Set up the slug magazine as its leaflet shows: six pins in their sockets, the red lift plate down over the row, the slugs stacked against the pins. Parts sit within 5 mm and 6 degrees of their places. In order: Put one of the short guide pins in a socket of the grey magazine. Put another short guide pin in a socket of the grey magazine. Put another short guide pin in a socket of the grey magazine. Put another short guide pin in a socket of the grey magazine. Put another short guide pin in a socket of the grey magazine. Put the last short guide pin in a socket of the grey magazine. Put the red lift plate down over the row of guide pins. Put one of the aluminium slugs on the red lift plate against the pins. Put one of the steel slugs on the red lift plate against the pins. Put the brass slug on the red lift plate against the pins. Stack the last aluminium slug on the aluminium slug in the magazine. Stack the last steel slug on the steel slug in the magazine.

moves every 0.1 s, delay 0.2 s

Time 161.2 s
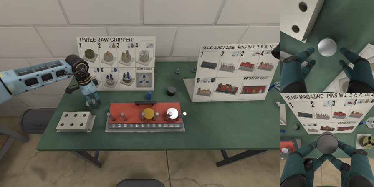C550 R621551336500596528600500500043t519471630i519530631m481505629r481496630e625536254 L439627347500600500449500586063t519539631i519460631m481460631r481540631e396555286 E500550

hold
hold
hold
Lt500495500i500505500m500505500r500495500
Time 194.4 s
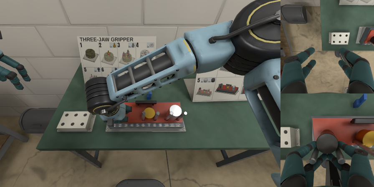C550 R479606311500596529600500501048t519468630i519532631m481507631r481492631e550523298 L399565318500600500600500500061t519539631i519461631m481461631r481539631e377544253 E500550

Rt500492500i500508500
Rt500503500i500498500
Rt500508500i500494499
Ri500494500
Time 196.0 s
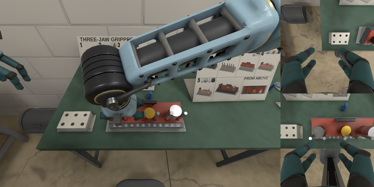C550 R491580300499595530600501502062t519461631i519539631m481539631r481461631e564511292 L399565318500600500600500500061t519539631i519461631m481461631r481539631e377544253 E500550

R532487485
R519492491
R509496496
R504498498
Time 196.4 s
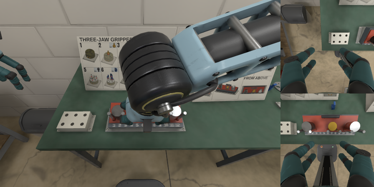C550 R505574294498595530600501502062t519461631i519539631m481539631r481461631e580508287 L399565318500600500600500500061t519539631i519461631m481461631r481539631e377544253 E500550

hold
hold
hold
hold
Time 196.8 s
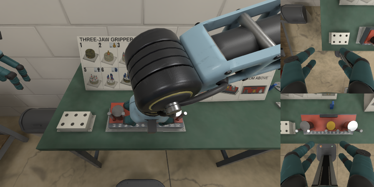C550 R507573293499595530600500501062t519461631i519539631m481539631r481461631e582508286 L399565318500600500600500500061t519539631i519461631m481461631r481539631e377544253 E500550

hold
hold
hold
hold
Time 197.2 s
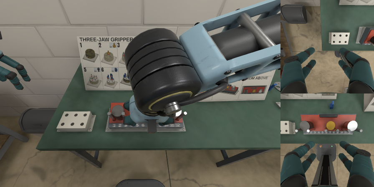C550 R507573293499595530600500501062t519461631i519539631m481539631r481461631e582508286 L399565318500600500600500500061t519539631i519461631m481461631r481539631e377544253 E500550

hold
hold
hold
hold
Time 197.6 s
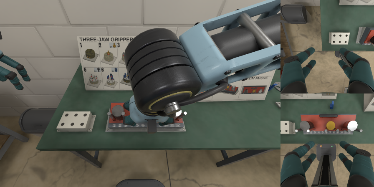C550 R507573293499596530600500501062t519461631i519539631m481539631r481461631e582508286 L399565318500600500600500500061t519539631i519461631m481461631r481539631e377544253 E500550

done
